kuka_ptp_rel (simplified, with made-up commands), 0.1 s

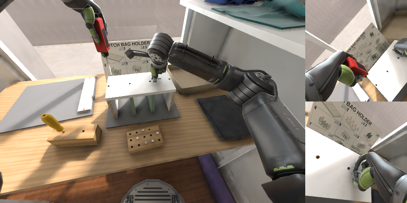R joints 87 16 -73 89 52 -93 67, 562 -9 186, -1 0 -100, 100 -1 -1, 0, tips 17 36 106, 21 51 108, 7 45 63, -10 42 56, -22 42 52. L joints 118 39 -85 78 89 -84 33, 570 200 374, -2 -3 -100, -99 15 2, 36, tips 19 -22 124, 21 -73 126, 3 -72 125, -12 -66 122, -27 -68 109. Torso joints 357. Base. Head 0 47. Camera 104 2 525, 68 0 -74, 0 -100 0

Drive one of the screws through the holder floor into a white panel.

R: PTP_REL {A1 0.45, A2 -0.06, A3 0.40, A4 -0.17, A5 0.37, A6 -0.42, A7 -0.31}
L: GRIP(20.6)
